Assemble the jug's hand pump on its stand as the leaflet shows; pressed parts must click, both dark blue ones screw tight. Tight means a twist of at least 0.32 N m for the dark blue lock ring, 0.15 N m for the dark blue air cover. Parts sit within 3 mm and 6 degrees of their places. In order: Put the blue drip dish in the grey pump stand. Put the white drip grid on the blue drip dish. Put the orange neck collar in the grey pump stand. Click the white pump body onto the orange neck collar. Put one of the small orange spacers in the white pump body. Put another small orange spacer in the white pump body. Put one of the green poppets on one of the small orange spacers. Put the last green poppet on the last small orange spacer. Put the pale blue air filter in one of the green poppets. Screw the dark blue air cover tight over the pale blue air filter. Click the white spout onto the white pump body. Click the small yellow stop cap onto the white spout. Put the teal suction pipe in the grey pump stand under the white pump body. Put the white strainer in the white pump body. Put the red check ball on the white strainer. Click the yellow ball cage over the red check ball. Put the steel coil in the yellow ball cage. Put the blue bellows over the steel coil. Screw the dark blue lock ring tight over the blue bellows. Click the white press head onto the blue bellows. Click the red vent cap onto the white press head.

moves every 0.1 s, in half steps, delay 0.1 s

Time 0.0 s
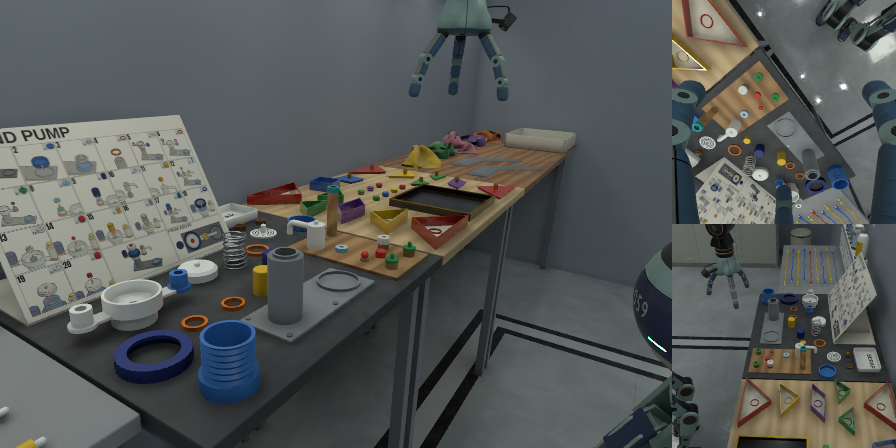C518 R553507465500600500484500401142t500418647i571541647m429541647e612412409

hold
R502506501
R502522501e500522500
R502538501e501542498
R504548499e499552497
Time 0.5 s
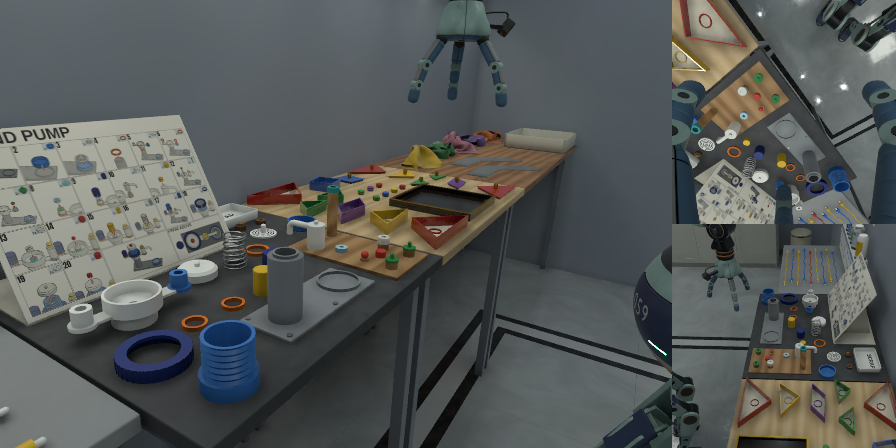C518 R553511465500600500484500401142t500418647i571541647m429541647e612413409

R503542499500500500500e499546497
R496542499e498544499
R494538500e501542498
R497530501e503540497
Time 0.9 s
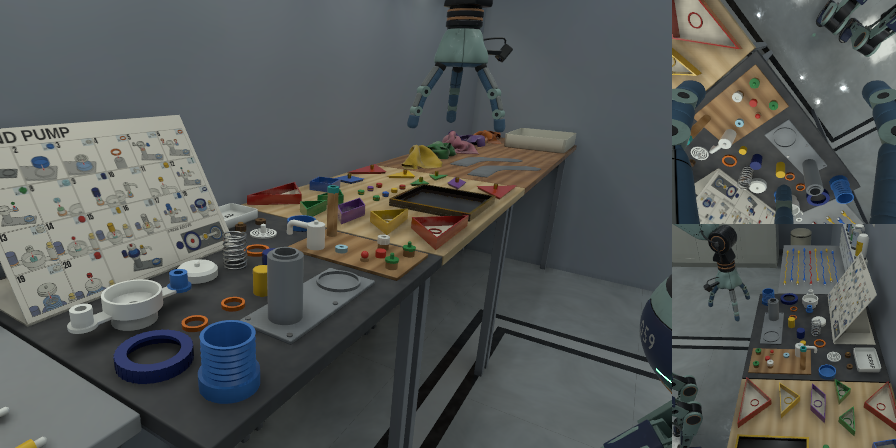C518 R553521465500600500484500401142t500418647i571541647m429541647e611424408

R500518500e504532495
R500506500
hold
hold
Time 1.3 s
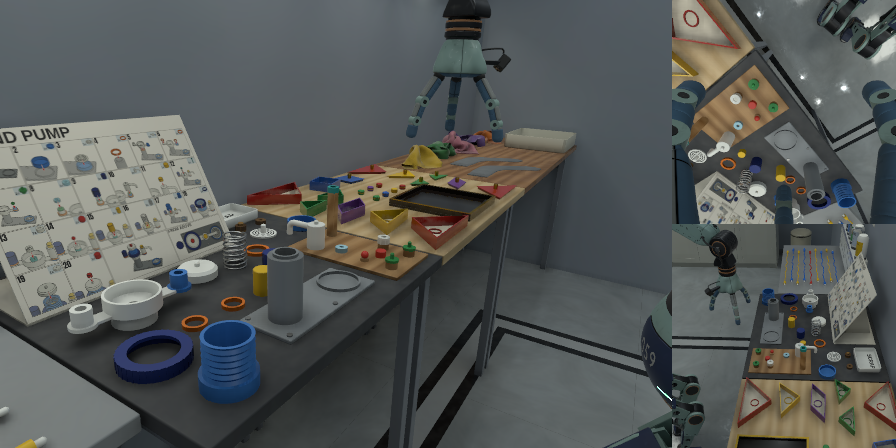C518 R553524465500600500484500401142t500418647i571541647m429541647e612431408

hold
hold
B503500496
B513501486
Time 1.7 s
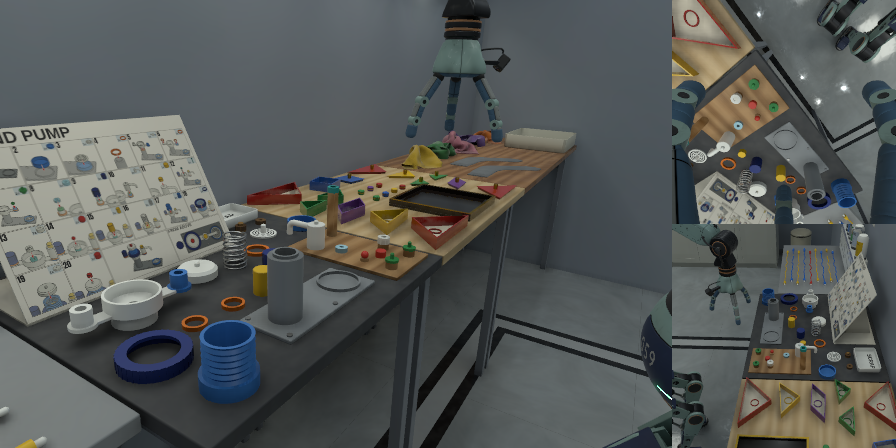C518 R553524465500600500484500401142t500418647i571541647m429541647e612431408

B526503472
R492502499500500500500 B540504458
B550504447
B557504440
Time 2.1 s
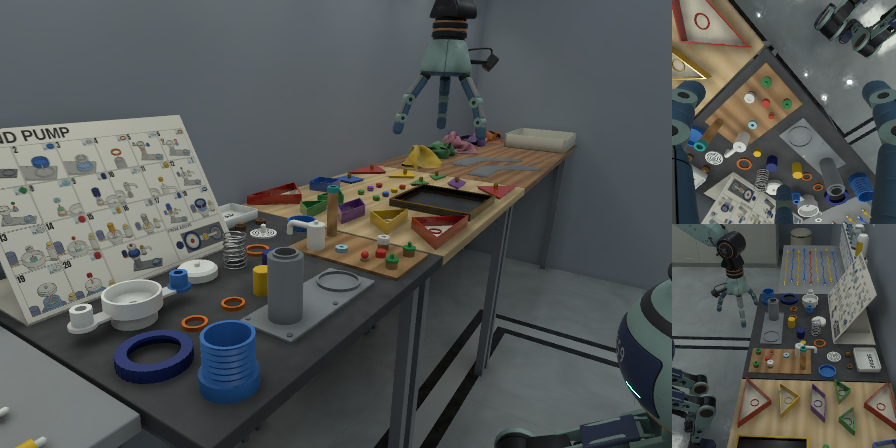C518 R548524473499600500474500403142t500418647i571541647m429541647e603431410

B561504436
B559503437
B555503440
B548503448
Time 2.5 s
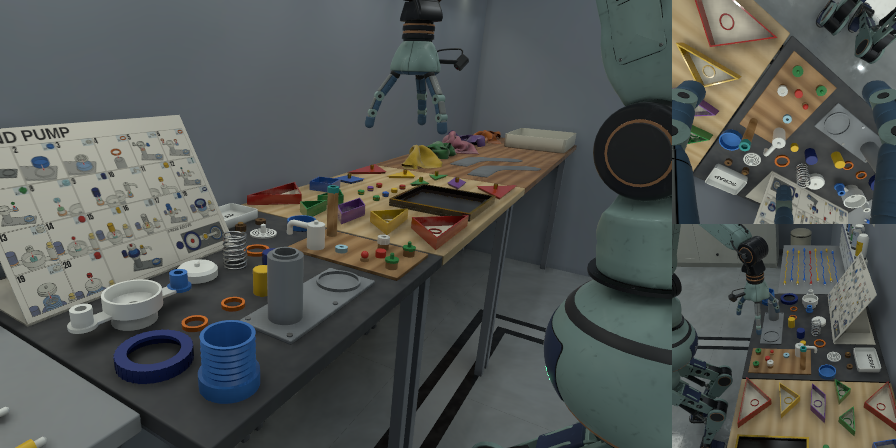C518 R538524491500600500456500410142t500418647i571541647m429541647e580431419

B538503459
B524502473
B511501488
hold
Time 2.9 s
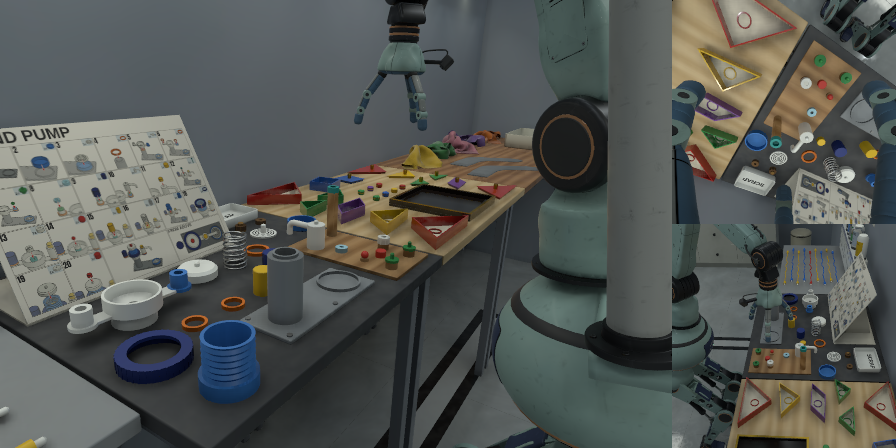C518 R534524503500600500447500415142t500418647i571541647m429541647e566431427

hold
hold
hold
hold
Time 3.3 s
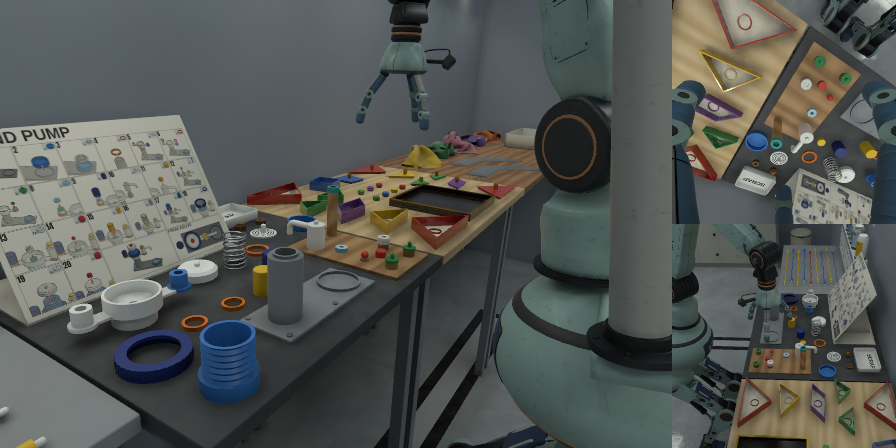C518 R535524503500600500447500415142t500418647i571541647m429541647e566431427

hold
R487496506t500503500i497498500m503498500
R470496513t500512500i490494500m510494500
R446518524500504500500i490494500m510494500
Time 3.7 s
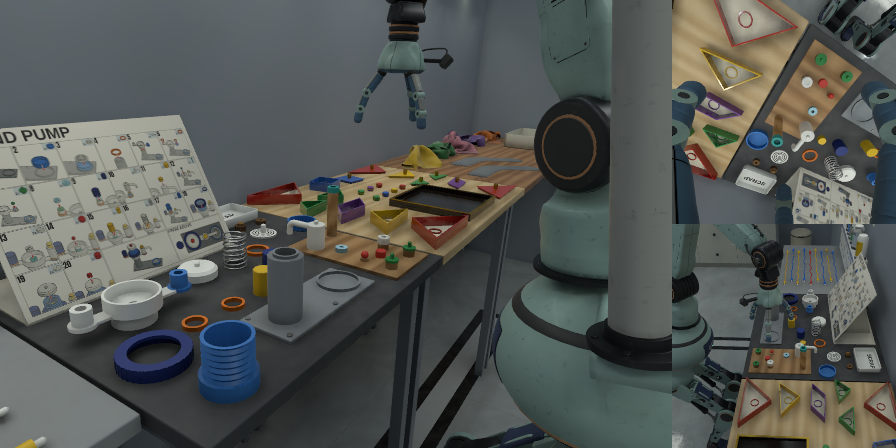C518 R533523504500600500447500415142t500420647i569539647m432539647e566431428

R426542533500510500500t500510499i491495499m509495499
R414560539500512500500t500506500i491495500m509495500
R410570542502514501500t500505500i490495500m510495500
R411572540502516501500t500505500i490494500m510494500
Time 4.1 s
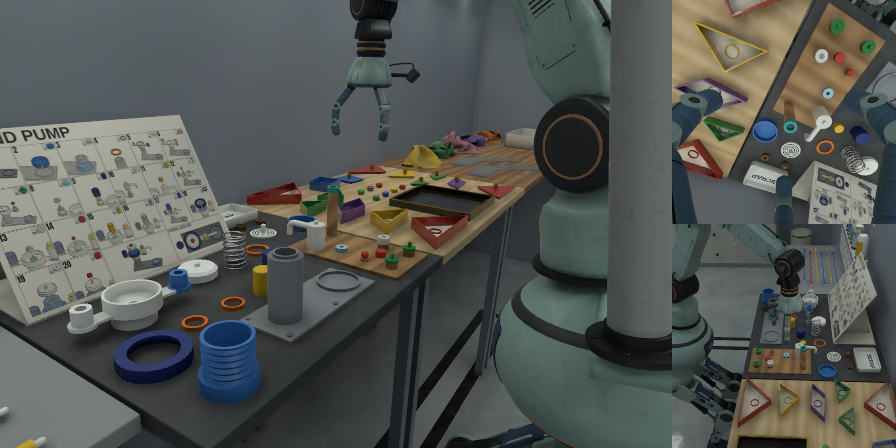C518 R516533511501600500441500419114t500434647i556532647m444532647e558437439

R412572538501514503500t500507500i490494500m510494500
R414574539501514503500t500508500i491495500m509495500
R416578538501516503500t500508500i496498500m504498500
R424586534501516503500t500508500i497498500m503498500
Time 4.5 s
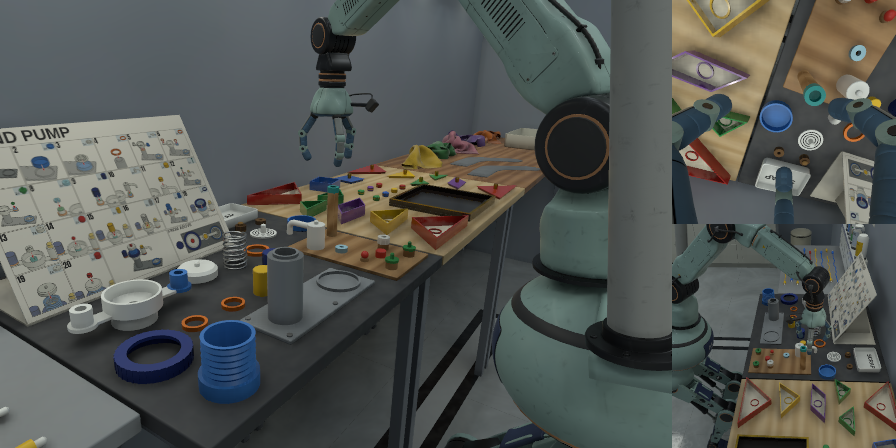C518 R497549519501600500432500427090t500442647i544525647m456525647e545451452

R433596531502514501500t500509500i498499500m502499500
R453600522502512501500t500508500i485491498m515491498
R470598515501510503500t500501500i499499500m501499500
R485574508501506503500t500501500
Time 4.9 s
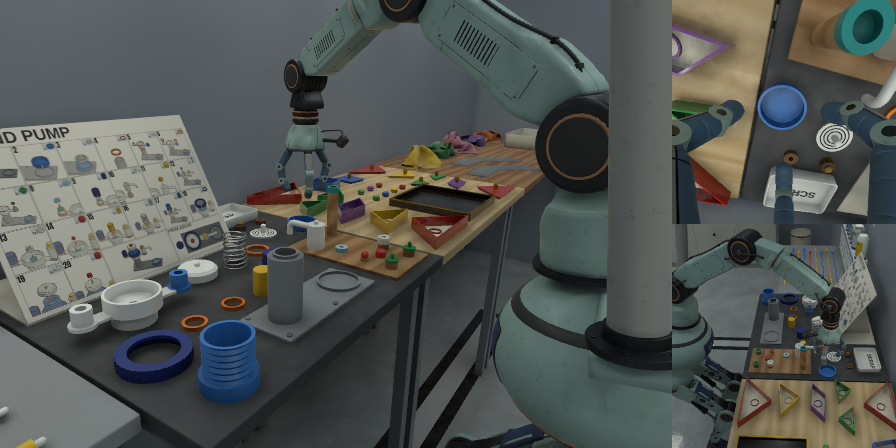C518 R484570525501600500425501434071t500452647i536521646m464521646e534469462

R495552503
R500526500i503502500m497502500
R500508500
hold
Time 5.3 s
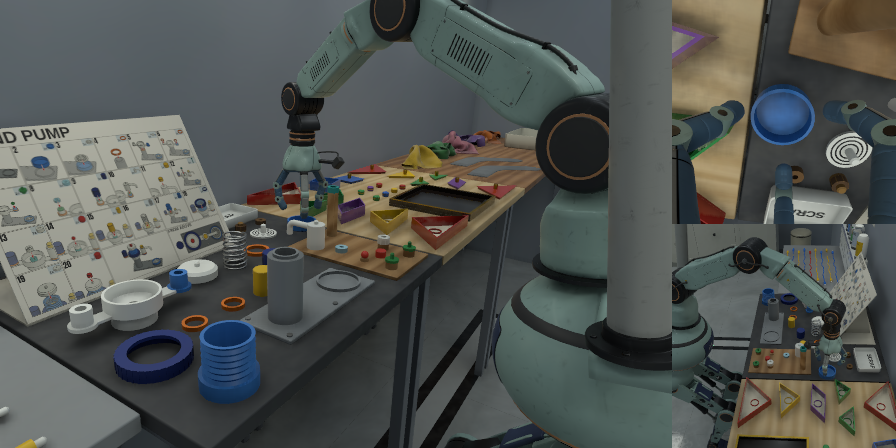C518 R483580526500600500424500435079t500452647i541524647m459524647e531476465

hold
R499514502
R501530503
R501534503
R500530500
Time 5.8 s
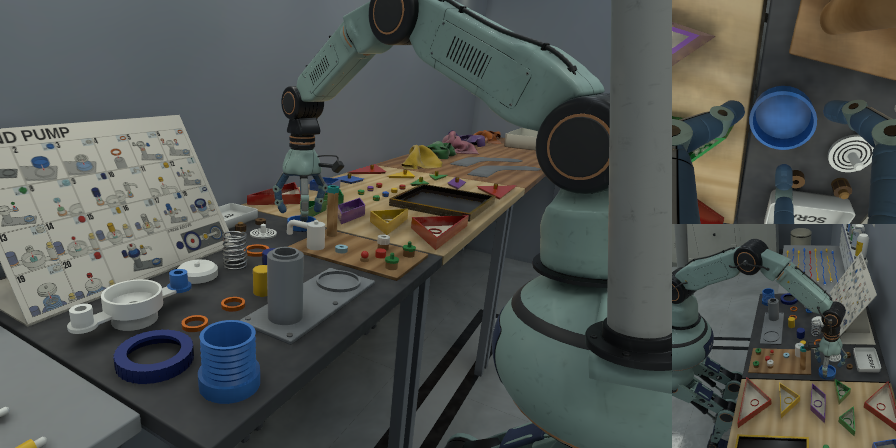C518 R483583526500600500424500435080t500452647i542524647m458524647e530478466

R500518500
hold
R500500500
hold
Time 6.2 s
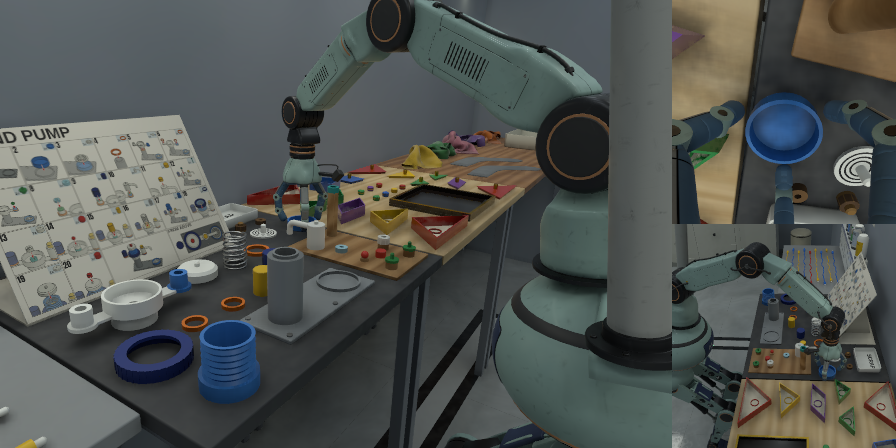C518 R483587526500600500424500435080t500452647i542524647m458524647e530480467

Rt500505500i496498500m504498500
R500502500
Rt500505500i496497500m504498500
Rt500505500i496497500m504497500
Rt500505500i496497500m504497500
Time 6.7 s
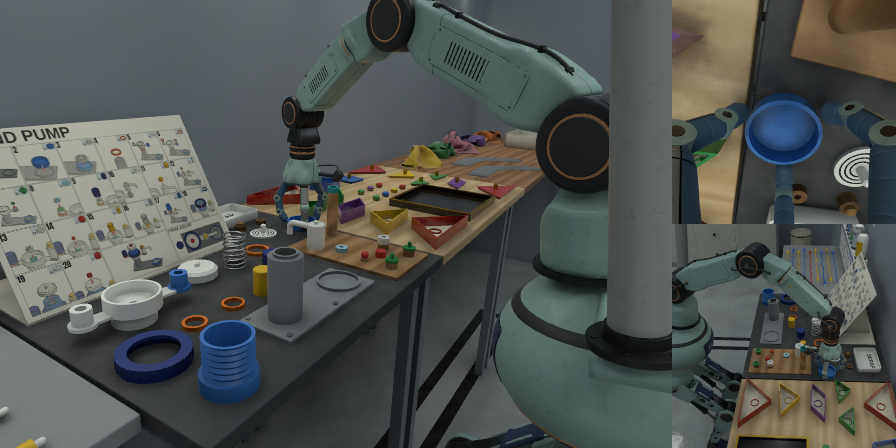C518 R483588526500600500424500435071t500457647i538522647m462522647e530480467

Rt500505500i495498500m504497500
Rt500502500i498499500m502499500
Rt500508498i490494498m510495498
R500498500t500514496i483489495m518490495
R500486500t500518494i478486492m522487492
